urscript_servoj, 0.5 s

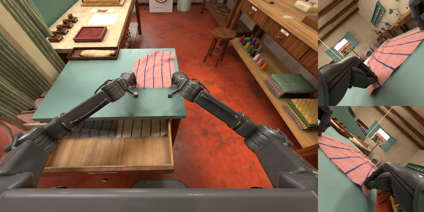R joints 41 31 -55 103 3 -56 54, 612 -82 813, 45 8 -89, 87 17 45, 0, tips 13 40 105, 21 41 105, 5 40 106, -9 36 47, -18 35 43. L joints 40 39 -54 104 7 -51 53, 613 132 812, 45 -8 -89, -87 17 -46, 0, tips 12 -38 103, 20 -39 105, 4 -40 106, -8 -36 47, -19 -35 43. Torso joints 625. Base. Head 0 54. Camera 125 0 1285, 58 0 -81, 0 -100 0
servoj([0.7143, 0.5410, -0.9578, 1.7904, 0.0503, -0.9840, 0.9386]) # right
rq_move(255) # right
set_thumb([0.013, 0.040, 0.105]) # right
set_index([0.021, 0.041, 0.105]) # right
set_middle([0.005, 0.040, 0.106]) # right
set_ring([-0.009, 0.036, 0.047]) # right
set_little([-0.018, 0.035, 0.043]) # right
servoj([0.7001, 0.6795, -0.9364, 1.8197, 0.1242, -0.8926, 0.9336]) # left
rq_move(255) # left
set_thumb([0.012, -0.038, 0.103]) # left
set_index([0.020, -0.039, 0.105]) # left
set_middle([0.004, -0.040, 0.106]) # left
set_ring([-0.008, -0.036, 0.047]) # left
set_little([-0.019, -0.035, 0.043]) # left
set_torso([0.625])
set_base([0.000, 0.000, 0.0000])
set_head([0.0003, 0.9503])

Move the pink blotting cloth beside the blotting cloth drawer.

servoj([0.7144, 0.5385, -0.9589, 1.7839, 0.0511, -0.9799, 0.9386]) # right
set_thumb([0.014, 0.051, 0.101]) # right
set_index([0.018, 0.034, 0.102]) # right
set_middle([0.004, 0.033, 0.103]) # right
servoj([0.6995, 0.6770, -0.9371, 1.8143, 0.1243, -0.8904, 0.9342]) # left
set_thumb([0.014, -0.045, 0.100]) # left
set_index([0.018, -0.034, 0.102]) # left
set_middle([0.005, -0.035, 0.103]) # left
set_ring([-0.009, -0.036, 0.047]) # left
set_little([-0.018, -0.035, 0.043]) # left
set_base([-0.014, 0.012, 0.0005])
set_head([0.0024, 0.9499])
